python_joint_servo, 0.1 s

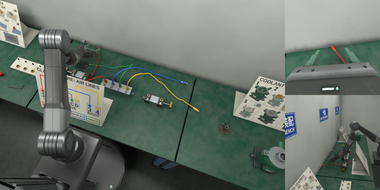R joints -19 67 83 -141 32 -21, 749 210 64, 84 -7 -54, -8 -100 0, 78. Torso joints 531. Base. Camera 36 -381 1088, 42 12 -90, 33 -94 3
arm.servo_j([-0.328, 1.174, 1.456, -2.462, 0.556, -0.375])
arm.gripper.move(0.078)
torso.move(0.531)
base.move(0.000, 0.000, 0.000)

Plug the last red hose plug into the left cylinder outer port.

arm.servo_j([-0.296, 1.216, 1.381, -2.526, 0.502, -0.366])
arm.gripper.move(0.044)
